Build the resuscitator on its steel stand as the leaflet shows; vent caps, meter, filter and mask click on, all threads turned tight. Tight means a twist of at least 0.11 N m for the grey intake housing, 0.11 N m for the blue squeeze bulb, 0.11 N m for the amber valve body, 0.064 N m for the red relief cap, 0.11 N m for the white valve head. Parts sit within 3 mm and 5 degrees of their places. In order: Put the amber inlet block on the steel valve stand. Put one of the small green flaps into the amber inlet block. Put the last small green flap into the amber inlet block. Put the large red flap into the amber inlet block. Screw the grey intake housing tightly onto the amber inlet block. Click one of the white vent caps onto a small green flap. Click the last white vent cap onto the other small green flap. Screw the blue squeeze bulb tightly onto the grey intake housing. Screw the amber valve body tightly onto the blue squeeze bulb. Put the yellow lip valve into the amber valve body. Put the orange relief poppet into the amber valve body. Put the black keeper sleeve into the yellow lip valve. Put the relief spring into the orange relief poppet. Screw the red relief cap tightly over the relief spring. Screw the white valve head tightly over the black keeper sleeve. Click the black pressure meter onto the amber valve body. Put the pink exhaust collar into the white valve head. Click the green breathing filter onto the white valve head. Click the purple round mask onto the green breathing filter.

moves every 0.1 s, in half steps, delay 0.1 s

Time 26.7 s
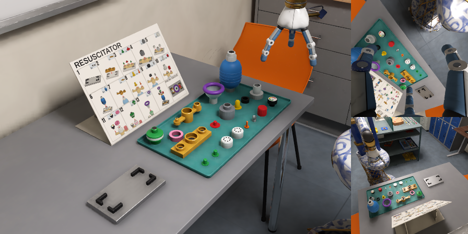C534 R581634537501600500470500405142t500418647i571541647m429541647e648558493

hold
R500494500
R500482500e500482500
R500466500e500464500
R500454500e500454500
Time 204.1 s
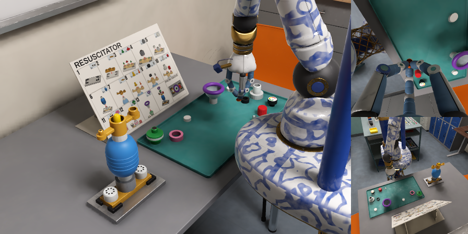C534 R544666536500600500503500600000t500490646i508505646m495503645e549541486

R434424451498490499500
R430430446498490499500
R426436446500490500500
R422440443500490500500
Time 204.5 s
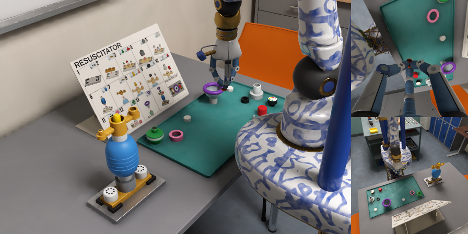C534 R530650525501600500495500600000t500490646i508505646m495503646e566535476

R422442441497490501500
R420448439497490501500
R417452437499490502500
R415456436500490500500
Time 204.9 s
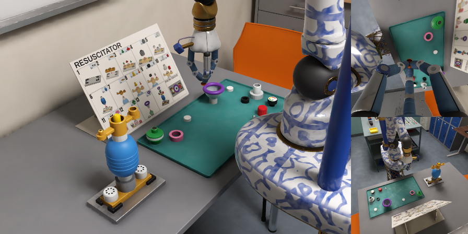C534 R513638513501600500488500599000t500490646i508505646m495503646e573534476

R415460436499488502500
R415466436499488502500
R414468435497490501500e443512455
R414474435497490501500e437518451
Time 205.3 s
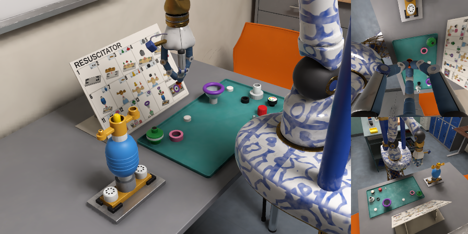C534 R495630500501600500480500598000t500490646i508505646m495503646e565535471

R412480434499490502500
R417486437499492502500
R422494441499492502500
R434506451
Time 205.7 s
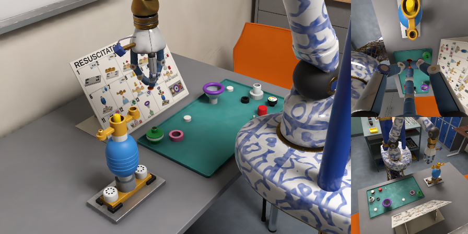C534 R477626486501600500474501596000t500490646i508505646m495503646e551540461

R449514461i485489490m513492492
R468522476
R485526490t500509495i488490492m511494493
R494520498t500508496i490492494m508495495
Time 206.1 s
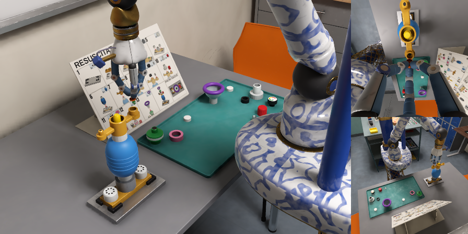C534 R467630479501600499472501596001t500490646i508505646m495503646e542545456

R500512500500498500500
R502506501i490492493
Rm508496495
R500500500
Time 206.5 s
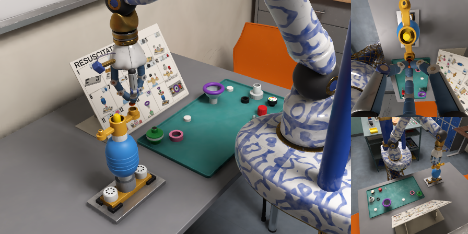C534 R467632479501600500471501596001t500490646i509504646m495502646e541546455

hold
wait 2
R502502501
R502506501
R500512500
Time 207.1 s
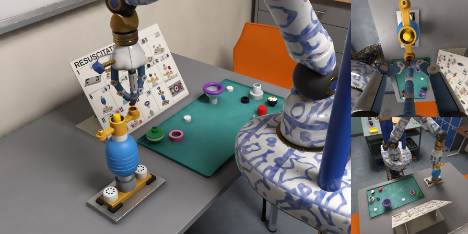C534 R467633479501600499471501596001t500490646i508504646m495503646e541546455

R500516500502500501500
R500518500
R500516500
R500512500
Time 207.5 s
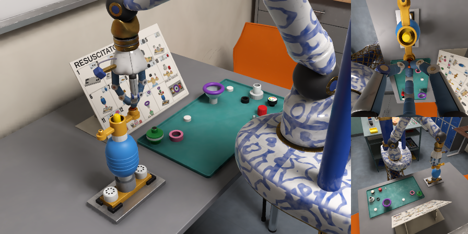C534 R467636479501600500472500596001t500490646i508504646m495503646e540546455

R500508500
R500504500
hold
hold
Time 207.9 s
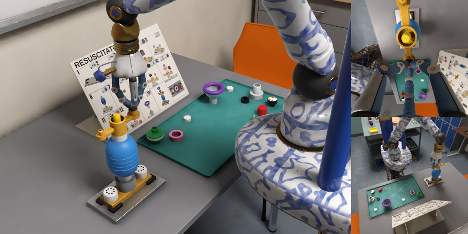C534 R467638479501600500472500596001t500490646i508504646m495503646e539547454

hold
Rt500504498i495496497m504498498
Rt500500499i499500500m501500500
Rt500499500i501500500m499500500
Rt500499500i501501500m499501500
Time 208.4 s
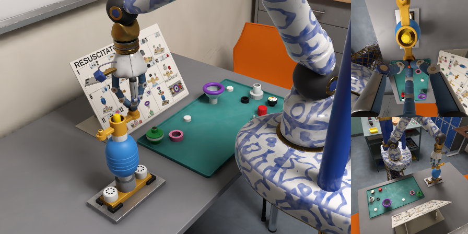C534 R467638479501600500472500596003t500488646i509505647m494503647e539547454

Rt500498500i502501499m498501499
Rt500497500i502501500m498502500
Rt500495500i504502500m493504500
Rt500497500m493504500
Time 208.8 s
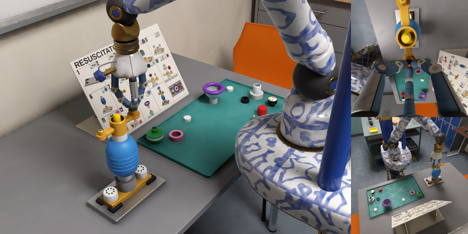C534 R467638479501600500471500596008t500486646i511506646m492504646e539547454

Ri503502500m494503500
hold
R502496501
R502490501
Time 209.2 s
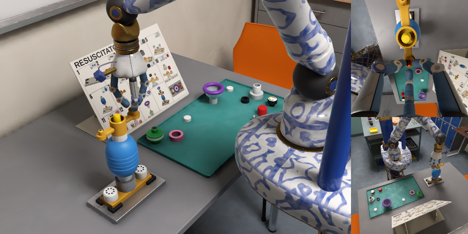C534 R467638479501600500471500596017t500483646i515508646m486508646e539547454

R500482500
R500474500
R500474500
R500478500
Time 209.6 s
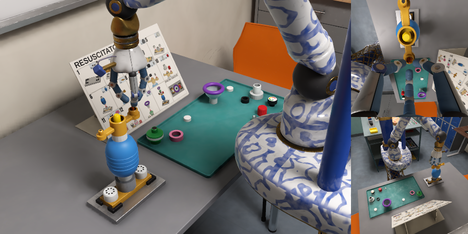C534 R467634479500600500472500596017t500483646i515508646m485508646e540546455

R500488500
hold
hold
hold
R500492500t500493500i505503500m495504500
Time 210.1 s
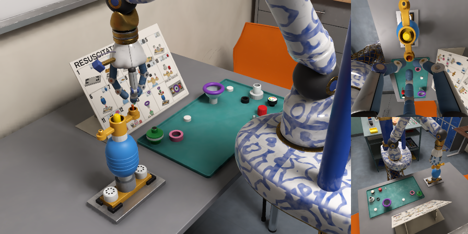C534 R467631479501600500472500596017t500483646i515508646m485508646e541545455

R500482500t500488500i510506500m490506500
R502468501t500484500i514508500m486509500
R506460506t500487500i512507500m488507500
R517460518e517490507
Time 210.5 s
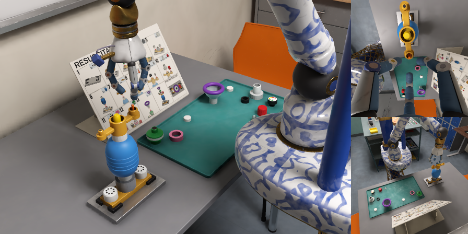C534 R467627479500600500471500596043t500470646i525514646m475515646e542545456

R527466535500496500500t500497500
R544478553500492500500
R555488568500490500500
R564496577500490500500
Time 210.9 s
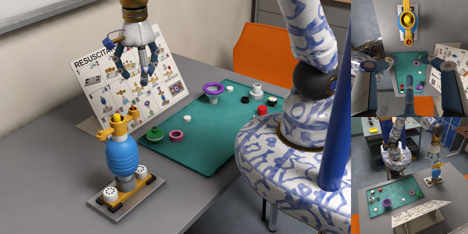C534 R474621487500600500468500595054t500465646i530517646m470518646e548541459

R569502580501490498500
R570508583501488498500
R568514582501488498500
R568518582501488498500
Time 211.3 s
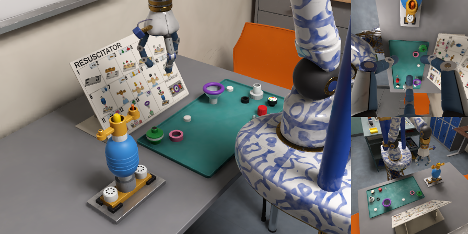C534 R489622504500600500460500592054t500465646i530517646m470518646e558537468

R567520580501488498500
R567524580501488498500
R567526580501488498500
R568528579500488500500
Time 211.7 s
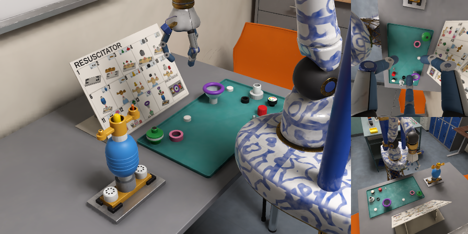C534 R503626522501600500452500588054t500465646i530517646m470518646e563536473

R566532578500488500500e483504511
R568534579501488498500e471506512
R565536579503488499500e464510517
R564540577503488499500
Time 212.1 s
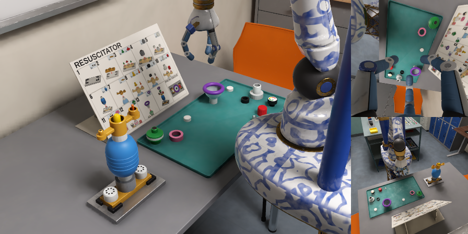C534 R518633538501600499444501583054t500465646i530517646m470518646e560537476

R563542575501488498500
R561546574501488498500
R563550575503488499500
R562552573503486499500
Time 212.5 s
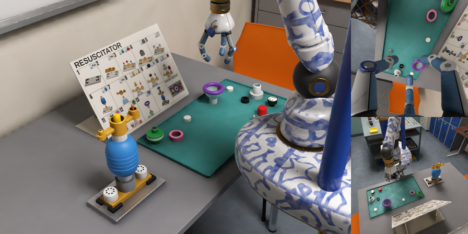C534 R532643554501600499437501578054t500465646i530517646m470518646e551540484

R559554570503486499500
R555558568503488499500
R557564567503488499500
R553568562500488500500
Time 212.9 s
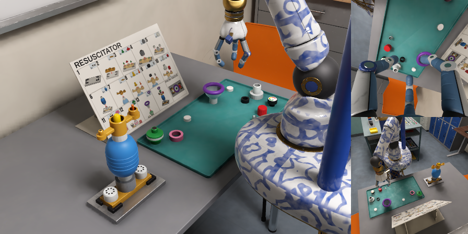C534 R544655569501600500430501571054t500465646i530517646m470518646e545547498

R548574558500488500500
R544580553503488499500e493552575
R538584547503488499500e497554570
R529586539503490499500e502554566
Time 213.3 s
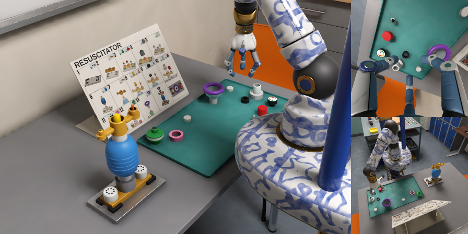C534 R555672581501600499424501565054t500465646i530517646m470518646e543557516

R523586530502492501500e504552558
R514576519502494501500
R506562509
R501546503
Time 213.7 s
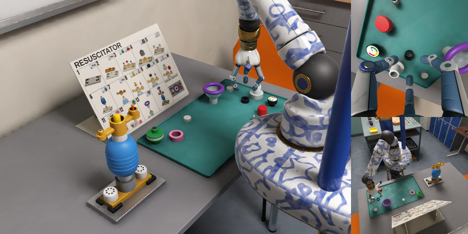C534 R560689586501600499421501561054t500465646i530517646m470518646e544569529

R499534502
R499520502
R500512500
hold
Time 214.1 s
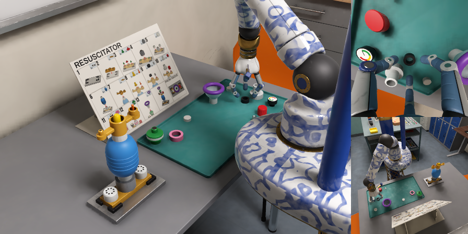C534 R560696587501600500421501561054t500465646i530517646m470518646e544573532

R500502500
hold
hold
R499504497t500502500i498499500m502499500
R499510497t500504500i496498500m504498500
